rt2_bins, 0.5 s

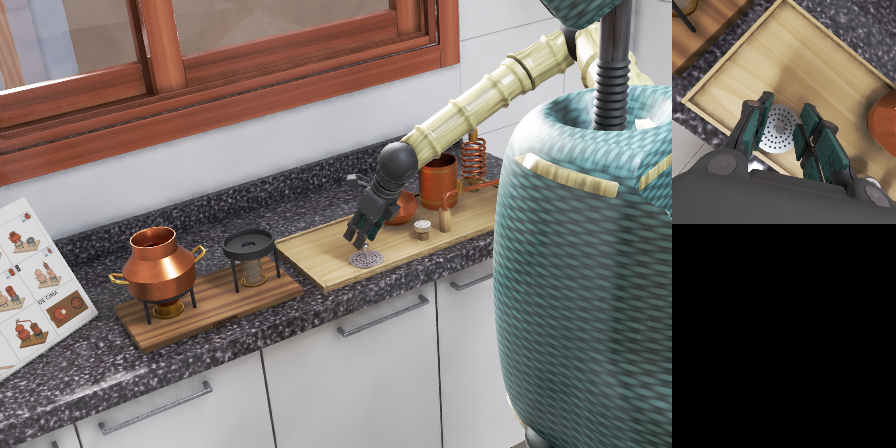R 743 -244 1003, 51 3 -86, 6 -100 0, 38. Base. Camera -417 1027 1896, 62 -64 -45, -74 -66 -9

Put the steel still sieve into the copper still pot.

0 127 127 112 128 128 128 169 128 128 128
